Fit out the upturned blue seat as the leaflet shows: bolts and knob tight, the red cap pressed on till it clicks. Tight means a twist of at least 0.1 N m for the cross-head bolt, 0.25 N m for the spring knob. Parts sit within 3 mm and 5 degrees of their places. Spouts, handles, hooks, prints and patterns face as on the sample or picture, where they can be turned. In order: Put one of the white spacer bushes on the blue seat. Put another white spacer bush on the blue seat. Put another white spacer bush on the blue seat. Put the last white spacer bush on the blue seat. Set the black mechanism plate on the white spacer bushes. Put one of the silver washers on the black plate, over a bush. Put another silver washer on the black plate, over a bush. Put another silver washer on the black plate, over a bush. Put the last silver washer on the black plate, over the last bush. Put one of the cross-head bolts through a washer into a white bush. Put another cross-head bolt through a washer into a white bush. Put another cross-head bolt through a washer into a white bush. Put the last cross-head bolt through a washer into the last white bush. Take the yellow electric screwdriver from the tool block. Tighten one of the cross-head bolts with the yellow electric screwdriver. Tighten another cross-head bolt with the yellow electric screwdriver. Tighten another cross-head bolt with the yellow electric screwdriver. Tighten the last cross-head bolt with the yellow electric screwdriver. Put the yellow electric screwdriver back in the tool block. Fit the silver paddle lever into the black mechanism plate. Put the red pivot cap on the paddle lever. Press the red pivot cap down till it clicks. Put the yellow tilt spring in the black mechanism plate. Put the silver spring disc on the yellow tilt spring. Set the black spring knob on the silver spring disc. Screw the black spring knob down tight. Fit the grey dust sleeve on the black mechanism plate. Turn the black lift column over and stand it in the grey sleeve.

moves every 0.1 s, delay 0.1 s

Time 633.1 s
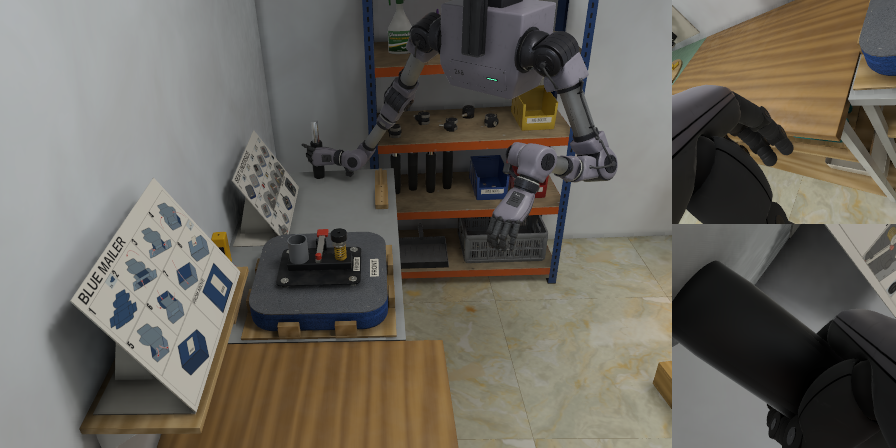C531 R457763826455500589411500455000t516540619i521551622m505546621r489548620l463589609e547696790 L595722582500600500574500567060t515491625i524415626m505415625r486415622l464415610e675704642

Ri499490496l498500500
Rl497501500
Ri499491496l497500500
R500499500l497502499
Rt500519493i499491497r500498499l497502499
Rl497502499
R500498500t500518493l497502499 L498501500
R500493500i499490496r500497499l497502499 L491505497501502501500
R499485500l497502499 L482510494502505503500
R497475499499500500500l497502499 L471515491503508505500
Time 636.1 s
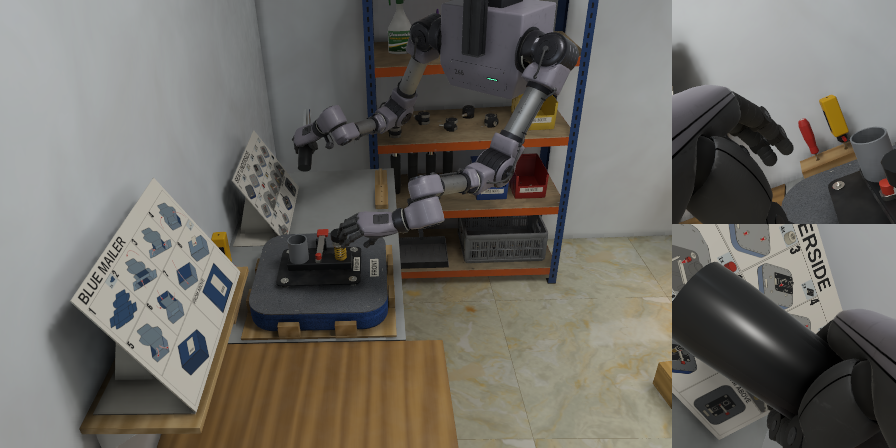C531 R457727745497587549400494505000t515540620i521551621m505546621r489547618l462595607e542703773 L496721593447581525585553506060t515491625i524415626m505415625r486415622l464415610e599696636

R500484461481502497500l499501500 L486493506500502503500
R500484460481501497500t501520492l502491503 L492497503
R499484461481500497500
R500485460481500497500 L500500501
R500485461481501498500l499502499
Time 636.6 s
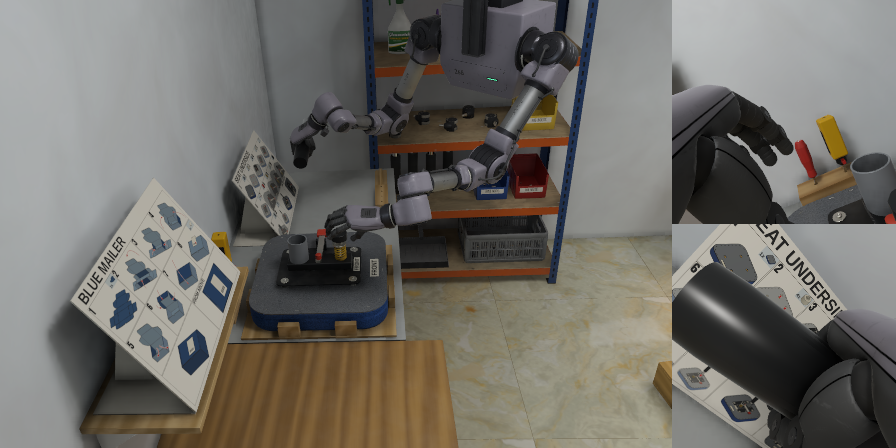C531 R457721725502598520400501508000t515540620i521551621m505546621r489548618l463590609e537705761 L489718596444578527582557504060t515491625i524415626m505415625r486415622l464415610e595694636

R500484461481500498500l498504499
R500485462481500498500l498503499
R500485462481500498500t501520492l498500500
R500486462481499498500i499491496r500498499l498500500
R500486462481499499500l498500500
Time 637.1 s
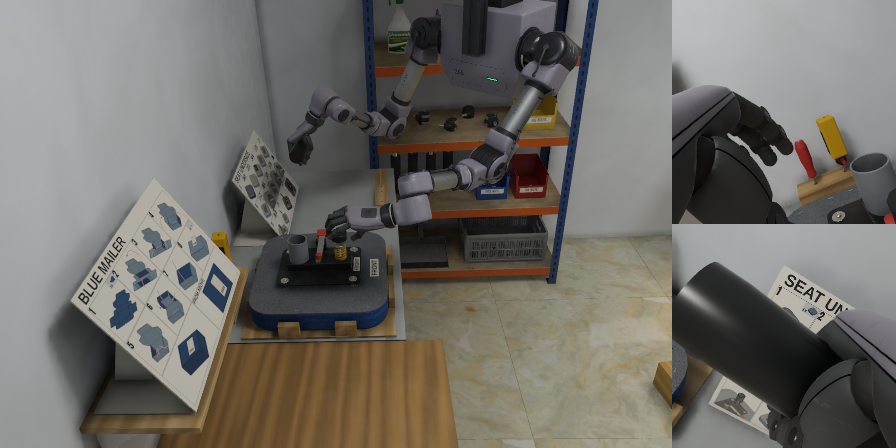C531 R457713700506598482401507507000t515540620i521551621m505546621r489548618l463589609e534705752 L489718596444578527582557504060t515491625i524415626m505415625r486415622l464415610e595694636

R500486462482499499500r500498500l498500500
R500486462482498499500i499492497r500499500l498500500
R500487462481498499500l497501500
R500487462481498499500r500497499l497501500
R500487461482498499500l496504498
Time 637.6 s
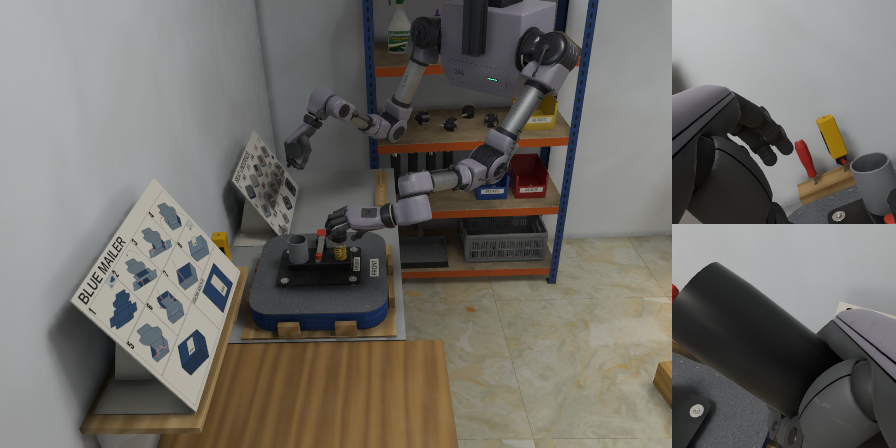C531 R457707678509586449401510501000t515540620i521551621m505546621r489549619l463592608e534706744 L489718596444578527582557504060t515491625i524415626m505415625r486415622l464415610e595694636

R500487461482498500500l496504498
R500488461481498500500l496506497
R500488461481498499500t502521491i499491496r500496498l499500500
R500488461482498499500l499500500
R500488461483498500500
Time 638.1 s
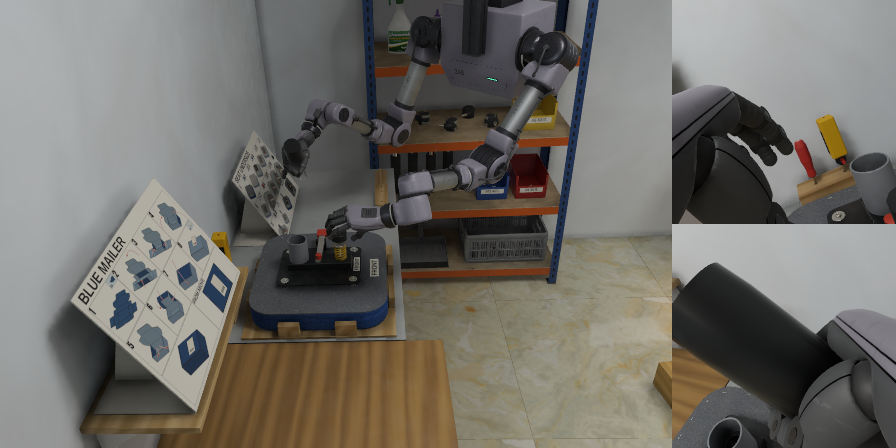C531 R457700656512563423401511493000t515540620i521551621m505546621r489549619l461598605e536706735 L489718596444578527582557504060t515491625i524415626m505415625r486415622l464415610e595694636

R500489461482498500500
R500489460482498500500l500499501
R500489459482498500500
R500488459482497500500t502520492i499492497r500498499l498502499
R500489459482497500500l498501499
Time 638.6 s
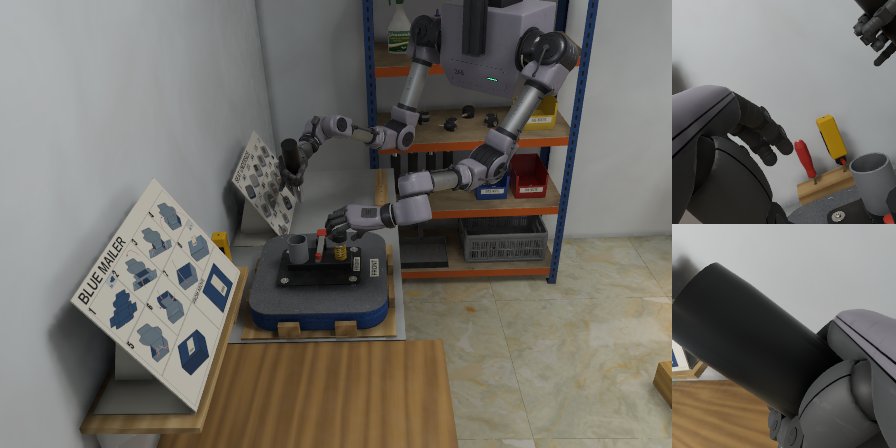C531 R457694634516533407401507485000t515540619i521551621m505546621r489548618l462595607e539705723 L489718596444578527582557504060t515491625i524415626m505415625r486415622l464415610e595694636

R500489460483498500500l498502499
R500491462484499500500l500499500
R500498470488499501500l499501499
R500506479492499501500
R500511490i499491497l502488504
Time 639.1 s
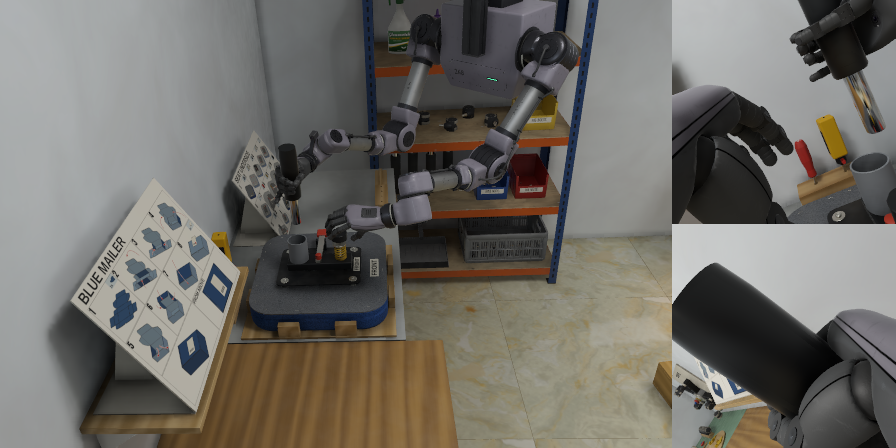C531 R457689613520503402402501480000t515540619i521551621m505546621r489548618l461597606e538701712 L489718596444578527582557504060t515491625i524415626m505415625r486415622l464415610e595694636

R499512497500500500500
R499507500l502488504
R499502500l499499500
Ri499490496l498502499
Rl497503499
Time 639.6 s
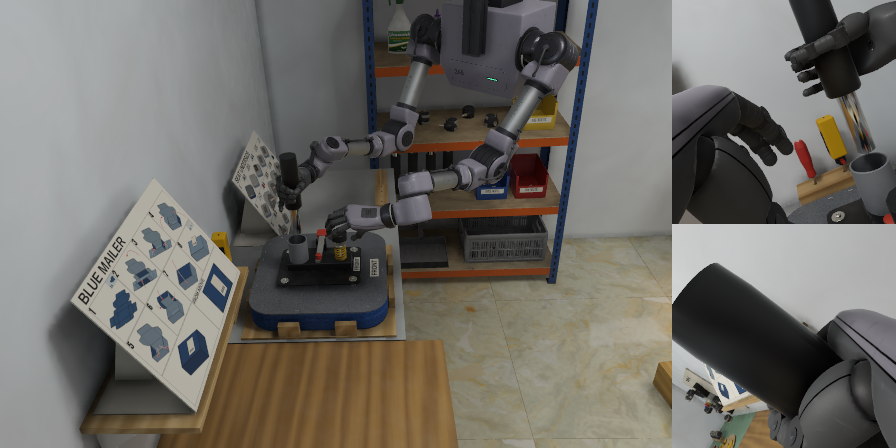C531 R457693611521499402402500479000t515540619i521552622m505546621r489548618l464585610e537700711 L489718596444578527582557504060t515491625i524415626m505415625r486415622l464415610e595694636

Rr500499500l498500500
Rt503520492l498499500
R499499500502500501500i499491496l498499500
Rl497500500
Rr500498499l497500500
R499498499i500492497l497499500
Ri500493498l497500500
Rr500499500l497500500
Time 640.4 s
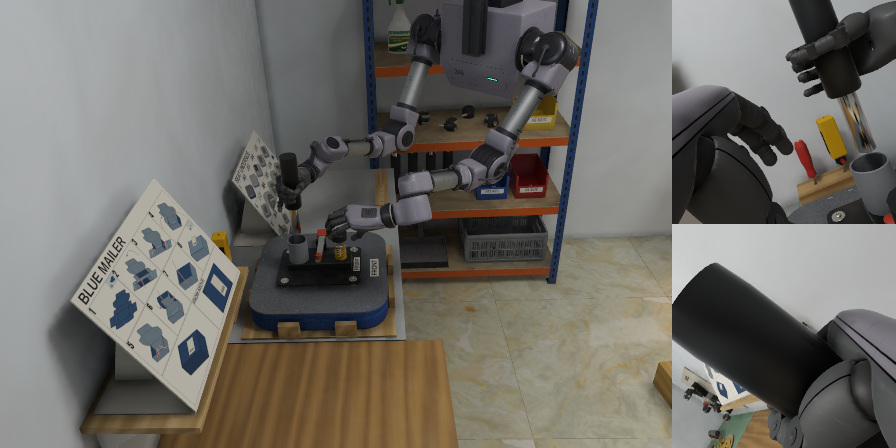C531 R457693611521500402402500479000t515540620i521551621m505546621r489549619l463588609e537700711 L489718596444578527582557504060t515491625i524415626m505415625r486415622l464415610e595694636

Ri500492497l497500500
Rl497500500
Rl497500500
Rl497500500
Rl496500500
Rl496500500
Rl496500500
Ri500493498l496500500
R498499499r500499500l496500500 L499499499
Rt503519493l496500500
R499498499i500491497l496500500
Rl496500500
Rl497500500
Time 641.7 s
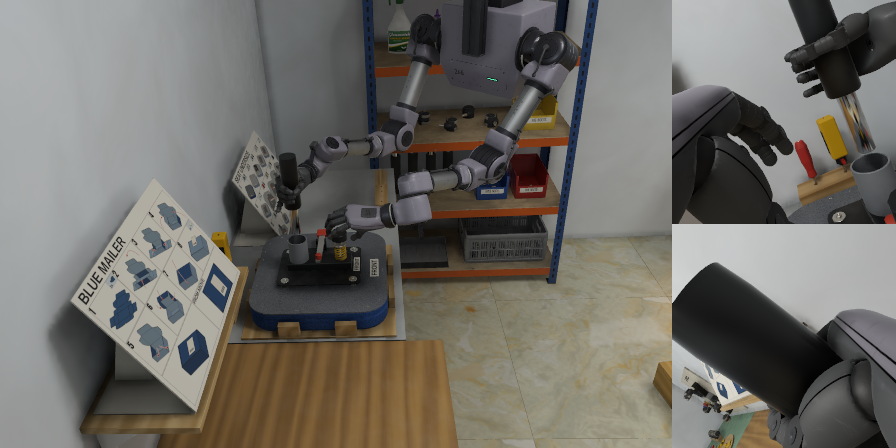C531 R457693611521500402402500479000t515540620i521553622m505546621r489550620l462592608e537700711 L489717596444578527582557504060t515491625i524415626m505415625r486415622l464415610e595694636

R499501499l497500500
R498505498l496505497
R498510497501500500500l496505497
R498515497i500491497r500499500l496504498
R499517498l496503498
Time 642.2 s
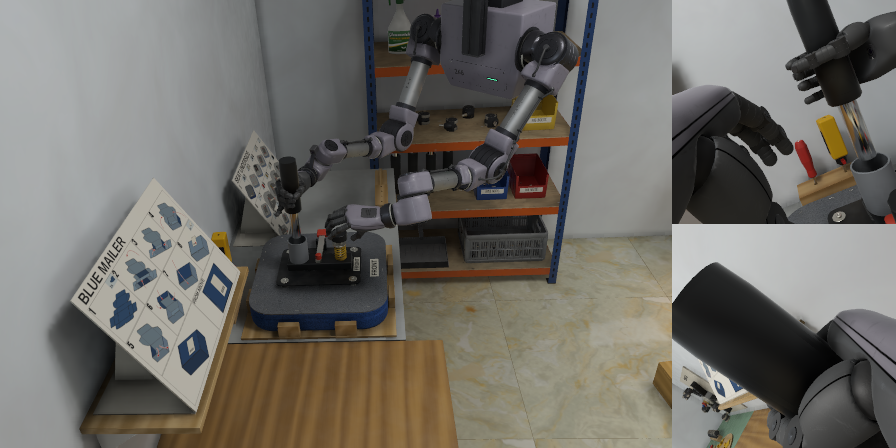C531 R456697610521500402402500479000t515540620i521553623m505546621r489550620l462595607e536700711 L489717596444578527582557504060t515491625i524415626m505415625r486415622l464415610e595694636

R499518499l496503498
R499516499i500491497l496504498
R499511499502500500500l497503498
R499505500l497503498
Rt502521491i499488495r500495498l500497501
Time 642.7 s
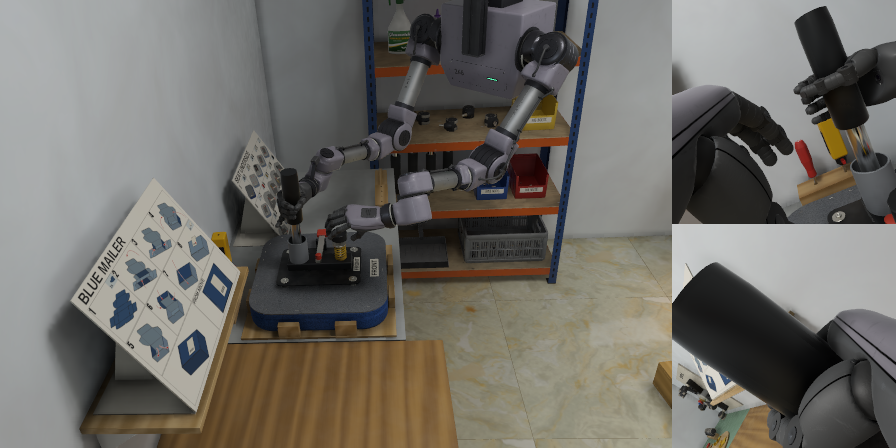C531 R456705609521500402402501479000t515540620i521553623m505546621r489550620l461598605e535699712 L489717596444578527582557504060t515491625i524415626m505415625r486415622l464415610e595694636

Rt502520492i499489495l498501499
Rr500496498l498501499
Rl498502499
R499500499r500498499l498502499
R499503499t503520492r500499500l497502499
R498504499i500492497l497503498
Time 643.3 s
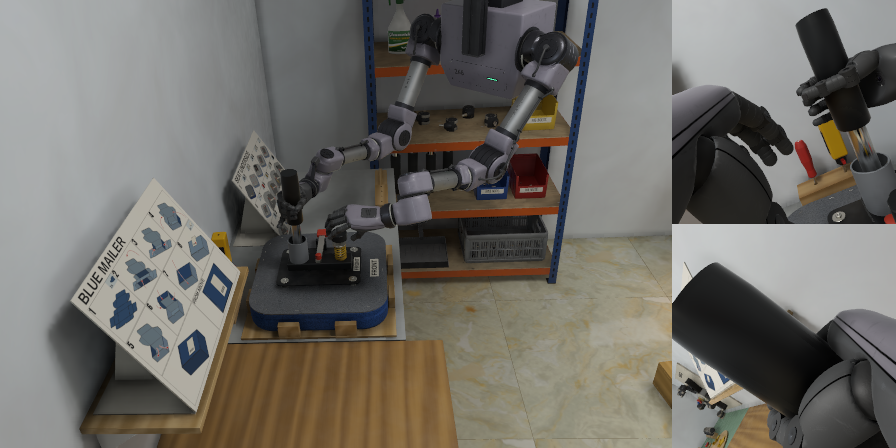C531 R456706610521500402402501479000t515540620i521552622m505546621r489548619l462596606e535699712 L489717596444578527582557504060t515491625i524415626m505415625r486415622l464415610e595694636

R498505499l497503498
R499505499l497503498
R499505500l497503498
R499505500l497503498
R499506500l497503498
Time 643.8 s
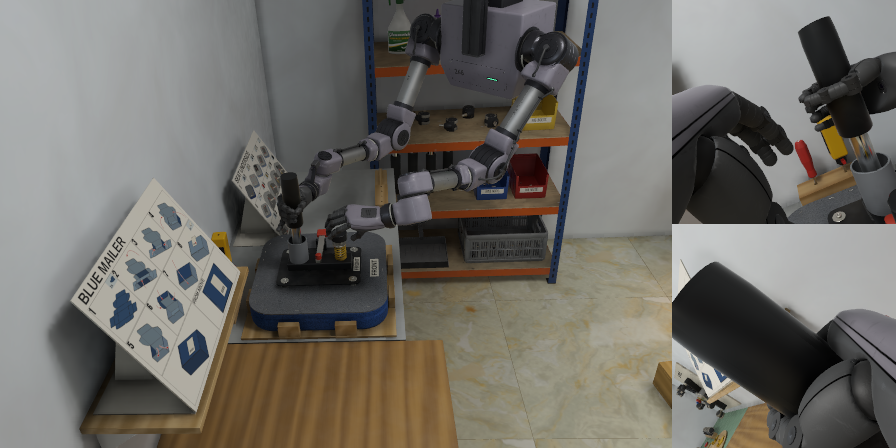C531 R456708610521500402402500479000t516540620i521552622m505546621r489549619l461597606e534699712 L489717596444578527582557504060t515491625i524415626m505415625r486415622l464415610e595694636

R500498500t502521491i499490496r500497499l500496502
hold
Rt502520492i499491496l498501499
Rl498503499
Rl498502499
